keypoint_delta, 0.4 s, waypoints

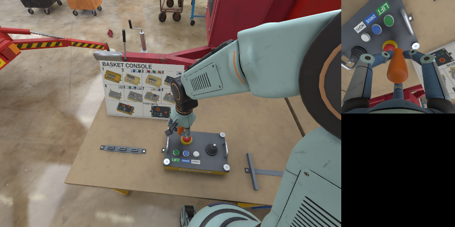R 45 545 297, -1 100 1, -42 -1 91, 19, tips 0 -19 146, 16 10 146, -13 8 146. Base. Camera 701, 0 82 57, 100 0 0

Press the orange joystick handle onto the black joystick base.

R623487453496500511508501484t500525486i472481479m529482478 B500500500
